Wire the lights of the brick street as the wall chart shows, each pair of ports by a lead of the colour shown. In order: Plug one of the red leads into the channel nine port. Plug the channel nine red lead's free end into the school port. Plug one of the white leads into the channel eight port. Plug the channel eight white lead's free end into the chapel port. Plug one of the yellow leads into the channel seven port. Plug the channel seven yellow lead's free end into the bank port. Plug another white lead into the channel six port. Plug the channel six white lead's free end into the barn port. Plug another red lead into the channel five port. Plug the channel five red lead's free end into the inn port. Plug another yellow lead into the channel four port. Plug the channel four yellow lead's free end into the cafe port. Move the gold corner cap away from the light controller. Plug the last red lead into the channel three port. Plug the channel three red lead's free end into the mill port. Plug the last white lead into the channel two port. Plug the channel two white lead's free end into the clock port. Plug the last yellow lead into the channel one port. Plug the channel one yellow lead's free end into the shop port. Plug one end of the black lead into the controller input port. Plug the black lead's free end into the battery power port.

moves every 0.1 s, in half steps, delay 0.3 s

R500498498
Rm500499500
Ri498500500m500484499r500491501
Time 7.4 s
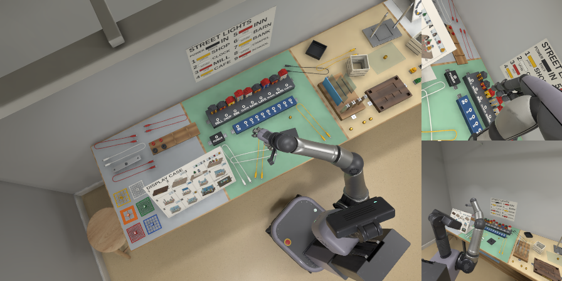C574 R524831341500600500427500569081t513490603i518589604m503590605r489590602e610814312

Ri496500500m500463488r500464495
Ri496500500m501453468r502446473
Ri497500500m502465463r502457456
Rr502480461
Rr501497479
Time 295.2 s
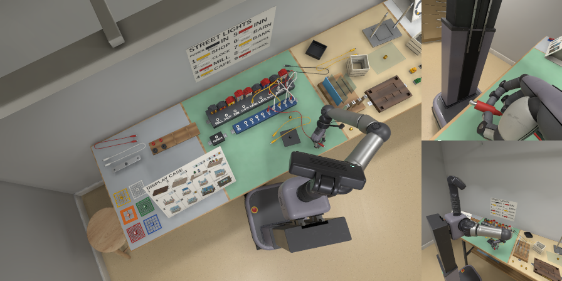C574 R606910358528588462421499439001t514529590i518546592m506538552r491536547e645826347

R400464587542526534500t503513493i501487491
R400468585545526532500t503515492i501485490
R400472585545526530500t504517490i503484488
R400474585547528528500t504519489i504482487
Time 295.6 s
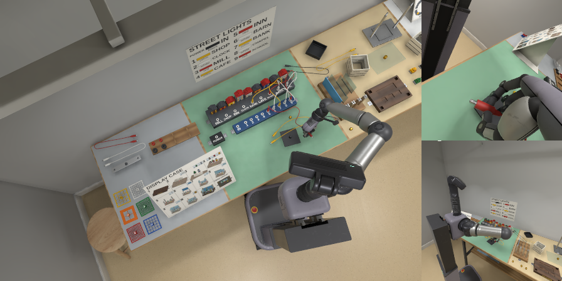C574 R591904370509597478414496448001t514529590i517546592m506538552r491536547e646824346

R398478585547530528500t504521487i505481485
R398480587547530526500i505481486
R398484585547530524500
R396488583549530522500
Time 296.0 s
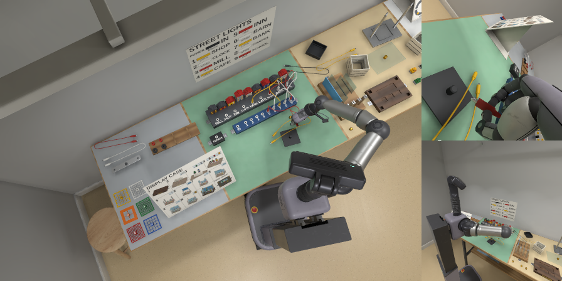C574 R572899387488599506408491462001t516529590i516546591m506538552r491536547e644823348

R390490575549532520500
R385494567549532518500
R375496552549532518500
R368500540549532516500
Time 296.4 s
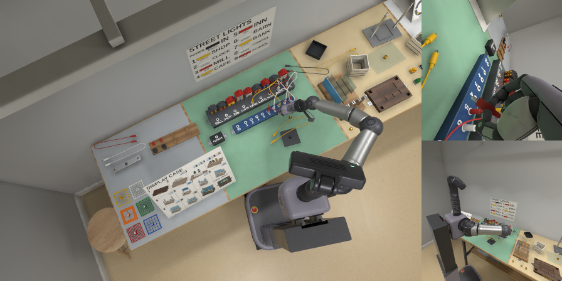C574 R557896400479593530404487473000t516529590i516546591m506538552r491536547e638824353

R364502530549534514500
R363506522548534510500
R359512513542530508500
R356518507534524504500
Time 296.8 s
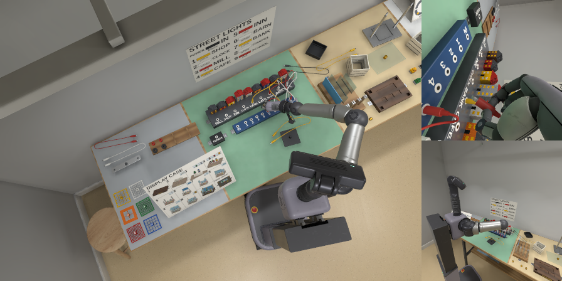C574 R534895412478577560402481489000t516529590i516546592m506538552r491536547e623822361

R358526501524516503500
R366530496516510501500t502520488i505481485e371562478
R392530493
R422524492
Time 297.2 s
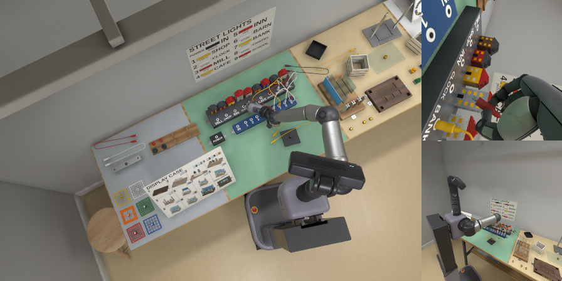C574 R512897415486561578403478500000t516529589i516546592m506538552r491536547e594820365

R456516494
Rt501518489i504482486
Rt500514493i503485490
Rt500509496i503489493m500500499r500501499
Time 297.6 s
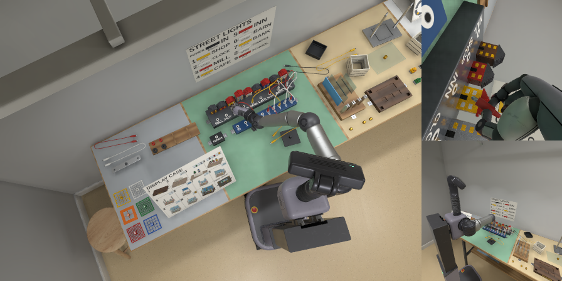C574 R495901415488557582403477502000t516529590i516546592m506538552r491536547e576829361

Ri502490493
hold
Rm500500501r500499500
hold
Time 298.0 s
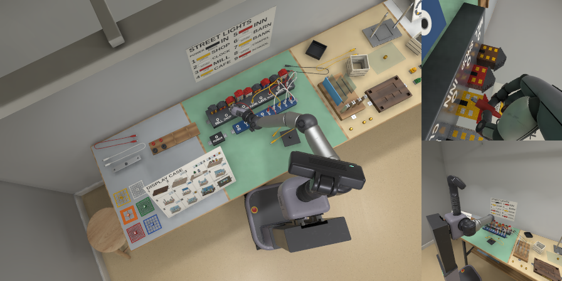C574 R493902414488557582403477502001t515528590i515546592m506538552r491537546e574831360

R500498500
R502498500
hold
hold
hold
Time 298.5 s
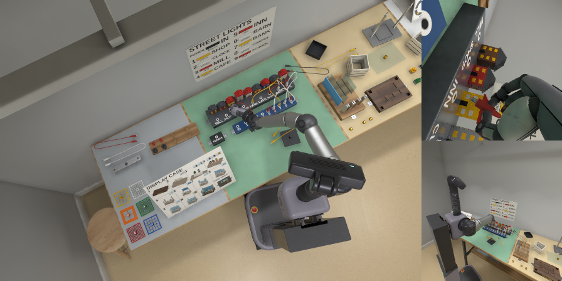C574 R493902414488557582403477502002t515528590i516546591m506538553r491536546e574831360

hold
R500504496506502498500
R502512492510504496500
R502520490514504495500
R502524492512502495500
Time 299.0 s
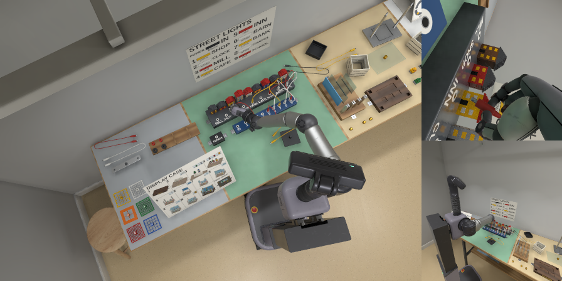C574 R494902415488557582403477502002t515528590i516546591m506538553r491536546e574831360

R502522494510502496500
R502520496
R500514498
R500508498500500500500
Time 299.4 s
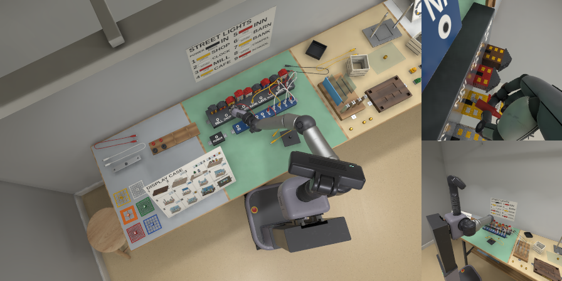C574 R494904414491552585402479502002t515528590i516546591m506538553r491536546e572833359

hold
R500504496t500511495i502489493r500500501
Rt501513494i503487492
Rt502515492i503485490
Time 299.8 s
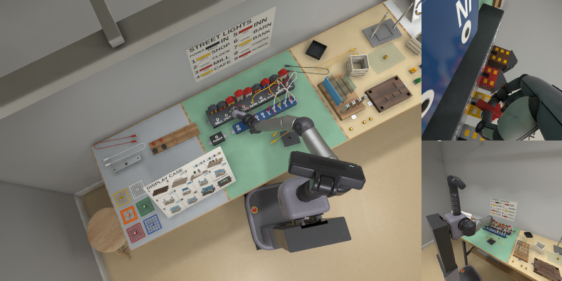C574 R494907414492549587402480502002t515528590i516546591m506538553r491536546e571836359

Rt502517491i503484489
Rt502519489i504482487
Rt503520488i505481485
R500504498
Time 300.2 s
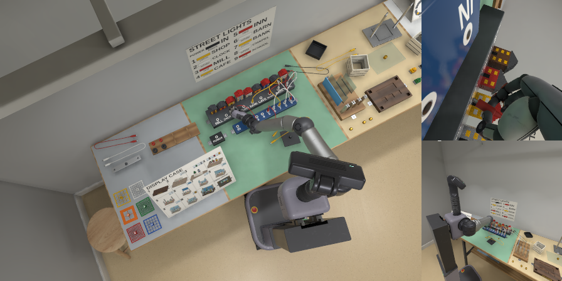C574 R494907414492550586402480502001t514528590i516546591m506538553r491536547e571836359

R498506498500498498500
R496508496
R494510494
R492512492
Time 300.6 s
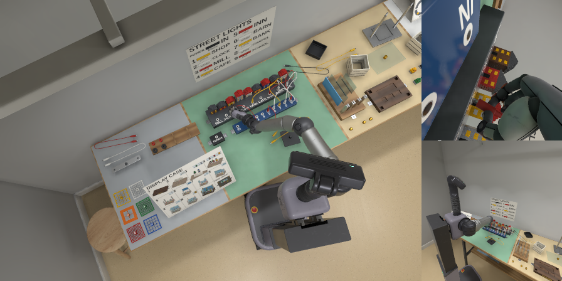C574 R494907414492550586402480502000t514529590i516546591m506538553r491536547e571836359

R492514492
R496518494500500502500
R498518496
R500520496498500504500t506520487i505480486
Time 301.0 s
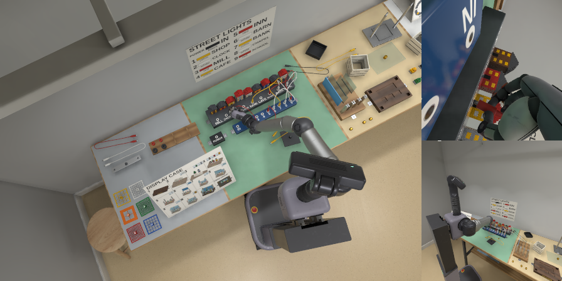C574 R494908413491549587402480502000t513529590i516546591m506538553r491536547e570837358

R500522498
R502522498498500502500
R500518500500500502500
R502518500
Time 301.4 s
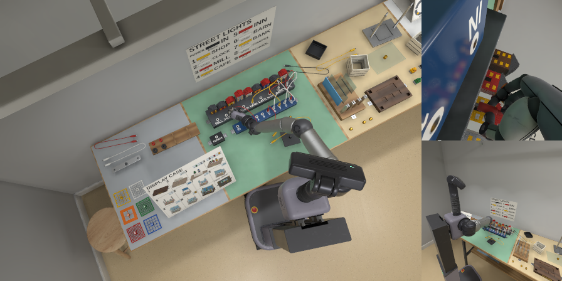C574 R493909413491549587402479502000t511530589i516546591m506538553r491536547e570838358

R500520500
R500518500498498500500
hold
hold
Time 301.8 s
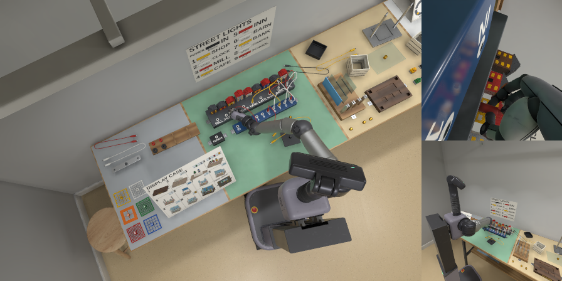C574 R493910413490549587403477502000t510530589i516547591m506538553r491536547e570840357

hold
R502508500
R502500500500500500500
R502498500
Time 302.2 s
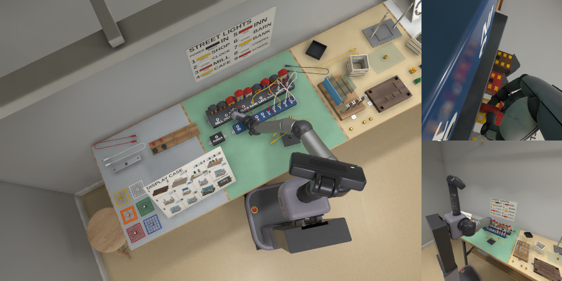C574 R493910413489549587403476501000t510531589i516547591m506538553r491536547e570840357

R502496500
R502494500
R500494500
R500494500
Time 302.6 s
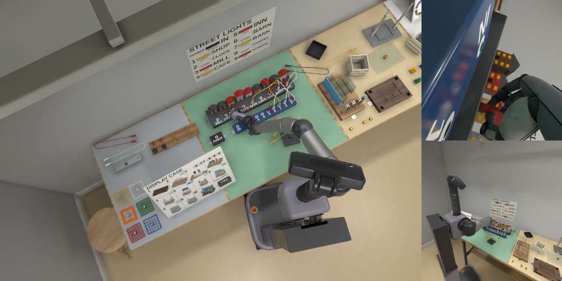C574 R493910413489549587403476501000t511530589i516546591m506538553r491536547e570839357

Rt506517490i504482488r500500499
Rt505513493i503486492m500500499r500501499
Rt505512494i503487493
Rt504515492i503485491
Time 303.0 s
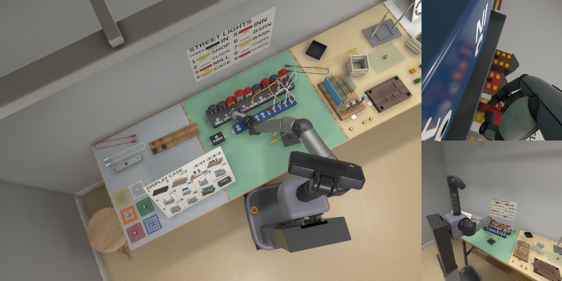C574 R493910413489549587403477501000t511530590i516546591m506538553r491536547e570839358

Rt505517491i504483489
Rt504516492i503486490m500500501r500499501
R502500498t503508496i501495495m500499505r500499504
Rt502498500i499506499m500499506r500497506
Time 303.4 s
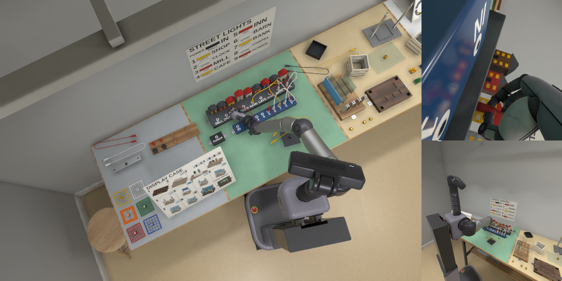C574 R493909413489549587403476501001t512529590i516546592m506538552r491537546e570839358

Rt503494501i499510500m500498507r500499505
R500498496t503493501i499509500m500500504r500499505
R498492494498500500500m499500505r500499505
R499482488496498500500t500499500i500502500
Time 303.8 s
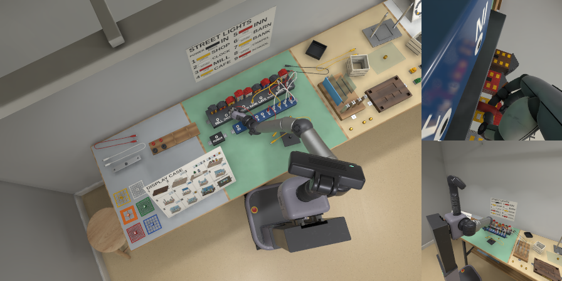C574 R493909413489548587403476501003t513528590i515549591m506537557r491535551e571839358

R499470478492498500500m500500502e515470515
R500458462486496499500i500499501
R499440446480494501500i500499500r500500499
R497426436474494501500
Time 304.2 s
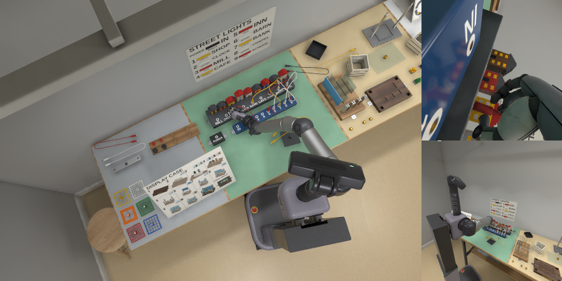C574 R493908412489550586403476501012t515523591i515557591m505536562r491533556e571837358

R497416430470494501500
R497420436472494501500
R498436450478494501500
R499458468
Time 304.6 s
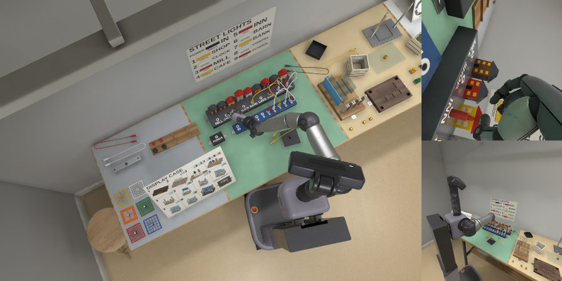C574 R493899403487559579403476501011t515523591i515556591m505536562r491533555e575827361

R501478484492498500500
R500490494
hold
hold
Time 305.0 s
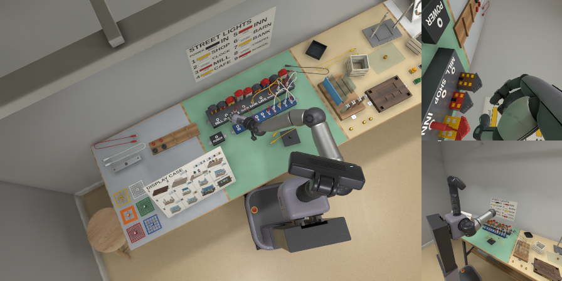C574 R493889395484568572403476501011t515523591i515556591m505536562r491533555e578814361

hold
R506502496496502500500
R514506493488506499500
R529512487474514499500
R541516482462520498500e522484503
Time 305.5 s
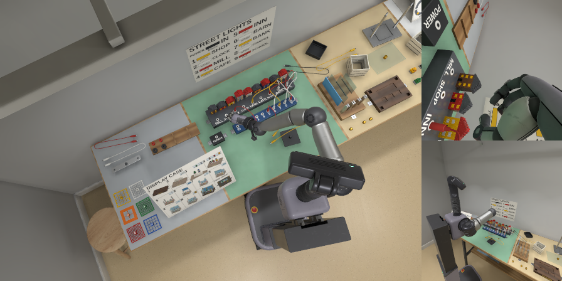C574 R493888395484569571403476502011t515523591i515556591m505536562r491533555e578812361

R553522478450528500500
R563524477444532501500
R567528473440534505500
R569530473440536509500
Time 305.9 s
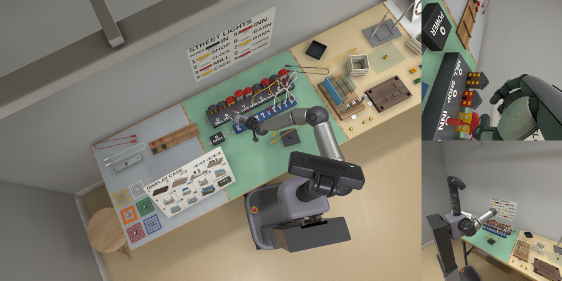C574 R498891393490579560403478513011t515523591i515556591m505536562r491533555e580810361

R571530473441538511500
R571530473443538515500
R571530471447540520500
R571530471449540522500e596536506
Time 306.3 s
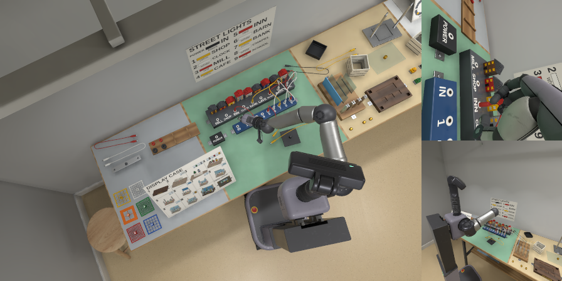C574 R510896388496595532409484538011t515523591i515556591m505536562r491533555e587808362

R571530471451540524500e600552503
R571530471455542528500e608558495
R571530471457544530500e619572484
R571532471460544532500
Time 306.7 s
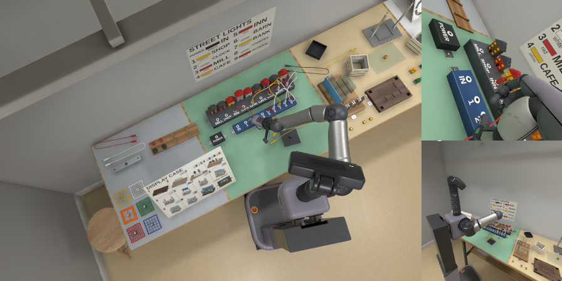C574 R521902383490599503422490561011t515523591i515556591m505536562r491533555e600811364

R573532471464544534500
R575532469470544537500
R580534468474540535500
R582536466481534531500
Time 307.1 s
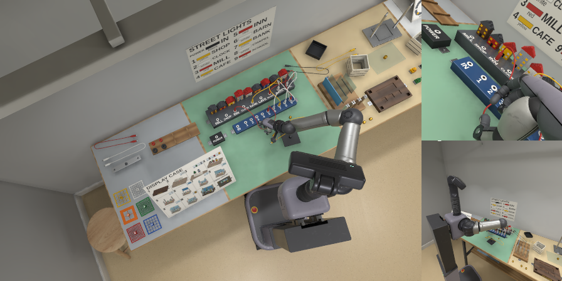C574 R531906379474595485438496578011t515523591i515556591m505536562r491533555e618822362

R578534468487526521500
R569530471493518514500
R551522478
R533516488
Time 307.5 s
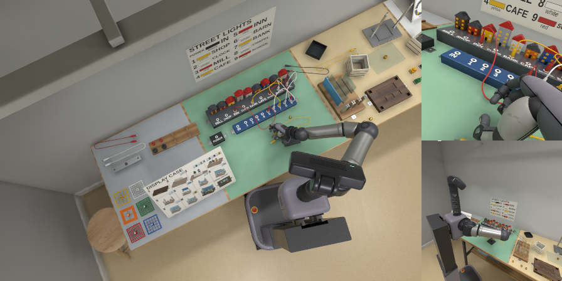C574 R545912373450584479460499592011t515523591i515556591m505536562r491533555e638836352

R514508493
hold
R500500498
hold
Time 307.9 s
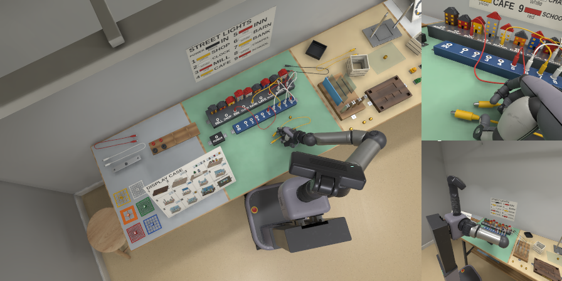C574 R553916370445581480466499594011t515523591i515556591m505536562r491533555e647841342

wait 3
R496498500
hold
hold
R498500500
hold
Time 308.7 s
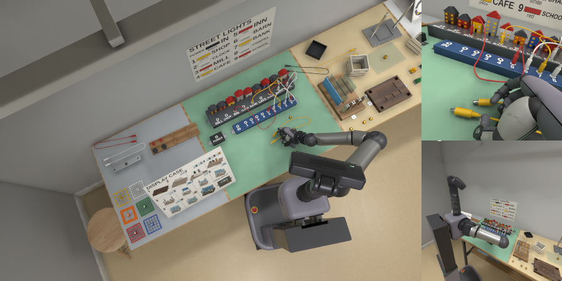C574 R554916370445581480466500594011t515523591i515556591m505536562r491533555e648841342

hold
R494502496
R486506493
R474514489500498500500
R467520484
R465526484498498502500
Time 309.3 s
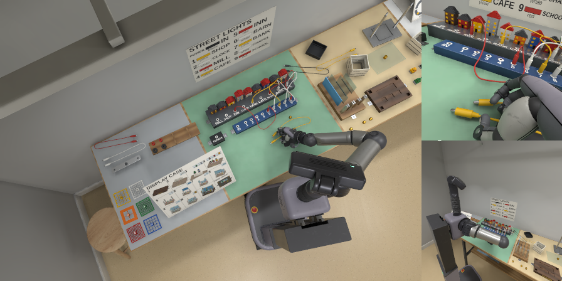C574 R553916369445581480466500594011t515523591i515556591m505536562r491533555e648841342

R467528484
R472528489
R480526491
R488520495
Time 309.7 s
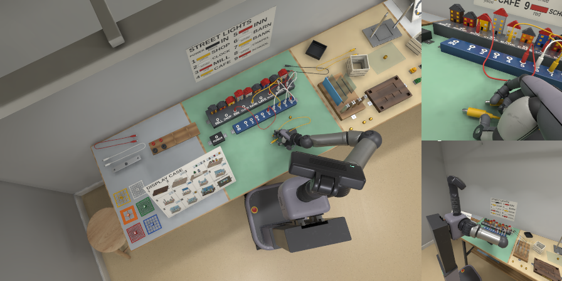C574 R548920367445581479465500594011t515523591i515556591m505536562r491533555e644845344

R494516496
Rt500504500i500497501
R496514498498500498500i500496501
Rt500504500i500496501
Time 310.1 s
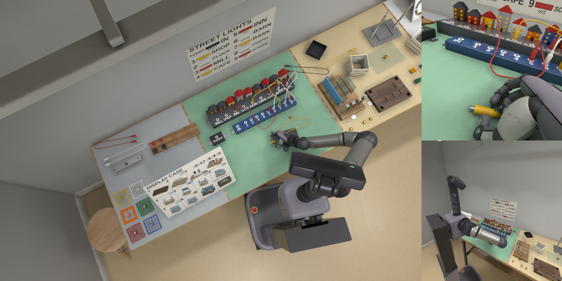C574 R546922366444580479465499594010t515523591i515555591m505536562r491533555e641849345

Ri500496501
Rt500502500i500495501
Rt500502500i500495500
R498514498t500497500i500494500
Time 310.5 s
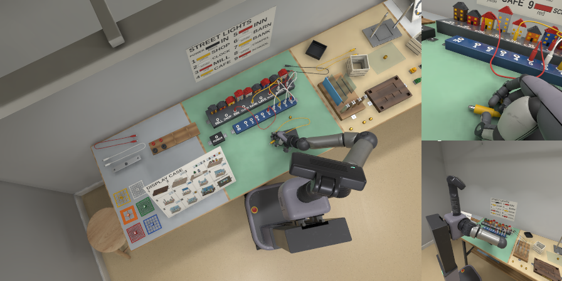C574 R546923366444581481465498594004t515527591i515551592m505536562r491533555e641849345

Rt500502498i500496498
Rt501513493i502489493m500501499r500501498
Rt503522488i504484487m500500497r500500497
R496510500t503524485i505481484
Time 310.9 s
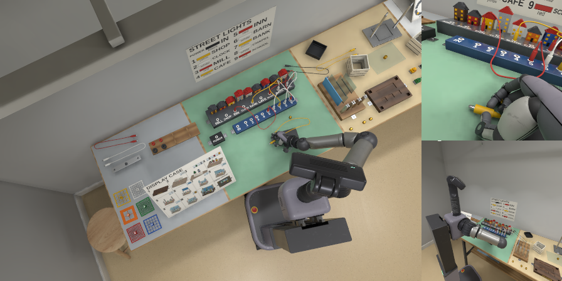C574 R545923366444581481465498594003t515526591i516546592m505536562r491533555e641849345

R496502500m500500497r500500498
R498490500m500500497r500500498
R498470500i505481485r500500498
R498452500t502522486i504481486m500500497r500500498e516470501
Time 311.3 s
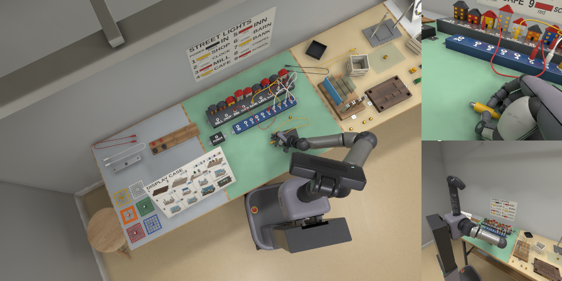C574 R546923366445581480465499594001t516527591i516546592m505536559r491534553e641849345

R498450498t501518490i503485490r500501498
R500460498t500513493i502489493m500500497r500501498
R500476500t500512494m500501498r500501498
Rr500501498
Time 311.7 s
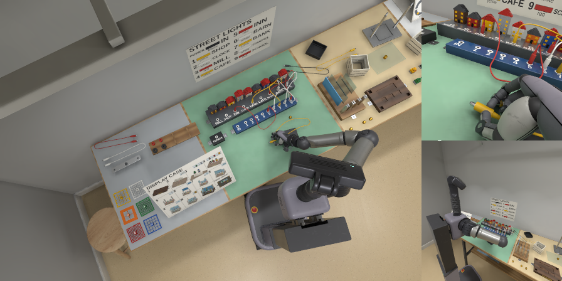C574 R545919366445581479465500594001t516528591i516546592m506536555r491534550e642847345

Rm500501499
R498498498
R498498498
hold
